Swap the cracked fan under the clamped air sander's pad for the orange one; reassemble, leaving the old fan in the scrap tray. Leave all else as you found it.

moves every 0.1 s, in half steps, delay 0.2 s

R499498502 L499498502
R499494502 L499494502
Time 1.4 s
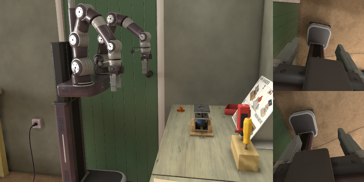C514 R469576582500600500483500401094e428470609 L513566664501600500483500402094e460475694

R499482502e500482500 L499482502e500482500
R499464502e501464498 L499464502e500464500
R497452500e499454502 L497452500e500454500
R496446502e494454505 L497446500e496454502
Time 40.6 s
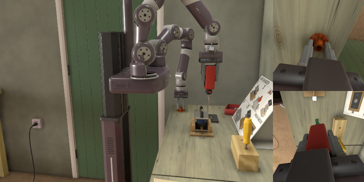C514 R581557525499600501600501495046e533451526 L572632661500600500402500521022e581506669

L498498499
hold
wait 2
L498486499
L498470499
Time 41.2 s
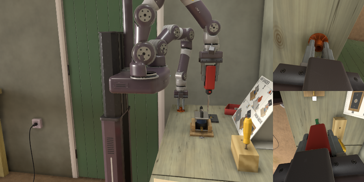C514 R581557525499600501600501495046e533451526 L572632662500600500402500521022e581506670

L498444499
L497422498
L498406493
L499398484
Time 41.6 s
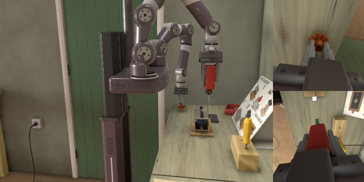C514 R581557525499600501600501495046e533451526 L572621662500600501402500521022e578494667

L503402464
L506414444
L509440421
Re498498499 L512464403e506466404
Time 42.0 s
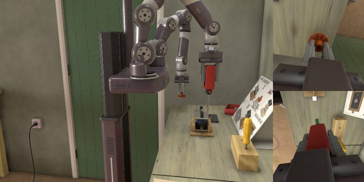C514 R581557525499600501600501495046e533451526 L573601655500600501402500521022e573473654

L513484396e513484399
L512492393e520494399
L512496393e520498399
L512498393e514500397
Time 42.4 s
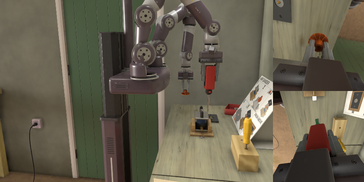C514 R581557525499600501600501495046e532452526 L576596633500600501402500521022e576469632

L511498395e503500398
L512498393e493500401
L514498394e487502409
Re500496500 L513498396e477502419
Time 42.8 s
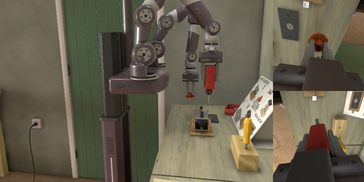C514 R581557525499600501600501495046e532451526 L579596610500600501402500521022e577468609

L513498401e481504427
Re503498500 L514498404e488504430
L515496405500500500500e485504435
L514496404e477508444
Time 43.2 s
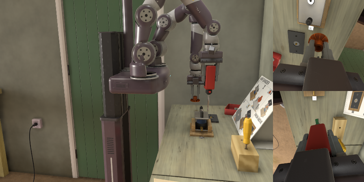C514 R581557525499600501600501495046e533451526 L582596588500600500402500521022e574469592

L511502417e484514452
L505510438e495520464
L503516464e504522475
L501522486e511522483
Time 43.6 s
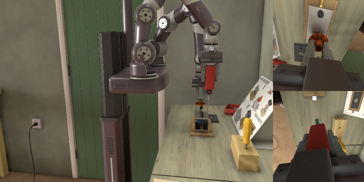C514 R581557525499600501600501495046e533451526 L585597571500600501402500521022e571471582

L500516497e509516492
Le504506498
hold
hold
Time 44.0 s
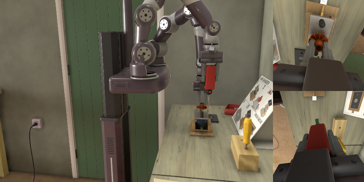C514 R581557525499600501600501495046e533451526 L585600569500600500402500521022e572474580

hold
hold
L499500502
L499500504
hold
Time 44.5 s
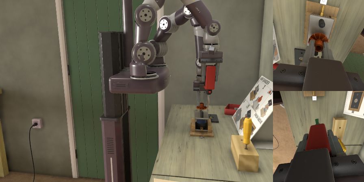C514 R581557525499600501600501495046e533451526 L585600569500600500402500521022e572474580

hold
hold
L499502502
L499506502
L497508500500498500500
